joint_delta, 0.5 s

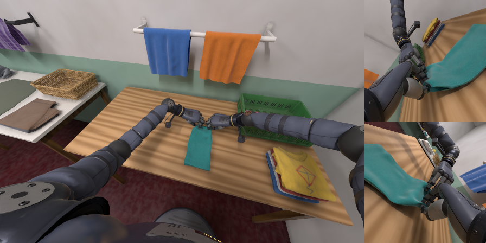R joints 86 28 -120 74 -13 25 71, 606 -40 63, 29 25 -93, -5 97 24, 2, tips 17 41 122, 21 59 125, 4 57 124, -13 54 122, -28 56 109. L joints 41 19 -35 71 85 -67 -83, 604 43 66, 27 -33 -91, 10 95 -31, 4, tips 17 -41 122, 21 -61 125, 4 -60 124, -12 -56 122, -28 -58 109. Torso joints 696. Base. Head 14 48. Camera 127 19 626, 65 16 -74, 24 -97 0

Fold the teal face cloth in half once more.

R531574498679452341447498t500508497i500493498m500498499r500500500l500500500 L423554514679457566503496t500494498i500508498m500503499r500500500l500500500 B500500500 E499500
